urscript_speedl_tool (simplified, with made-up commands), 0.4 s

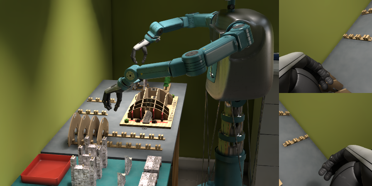R -2 623 2509, 0 100 0, -100 0 -3, 26, tips 15 27 124, 24 67 126, 7 67 126. L -129 695 1894, -7 100 4, 90 8 -42, 15, tips 15 -32 125, 23 -62 126, 7 -62 126. Base. Camera 817, 0 31 95, 100 0 0

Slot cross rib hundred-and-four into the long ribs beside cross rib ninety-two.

right: speedl(in_tool([0.000, 0.000, 0.000, 0.00, 0.00, 0.00]), a=5)
right: rq_move(186)
right: set_thumb([0.000, 0.000, 0.000])
right: set_index([0.000, 0.000, 0.000])
right: set_middle([0.000, 0.000, 0.000])
left: speedl(in_tool([-0.193, -0.014, 0.011, -0.01, -0.03, -0.55]), a=5)
left: rq_move(214)
left: set_thumb([0.000, 0.000, 0.000])
left: set_index([0.000, 0.000, 0.000])
left: set_middle([0.000, 0.000, 0.000])
set_base([0.000, 0.000, 0.000])
